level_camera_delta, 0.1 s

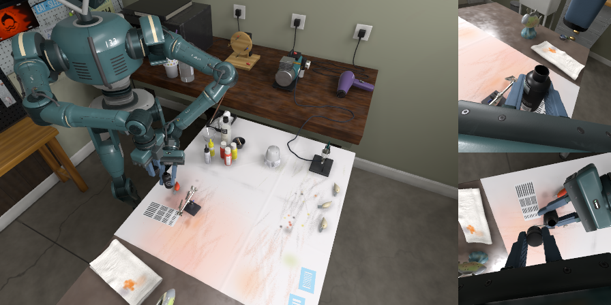R -265 713 599, 0 100 0, 39 1 92, 24. L -245 817 623, -4 44 -90, -100 -2 4, 30. Camera 1723, -1 73 69, 100 2 0

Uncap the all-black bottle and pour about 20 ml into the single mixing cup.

R499499500500500500493 L509506527510485500490
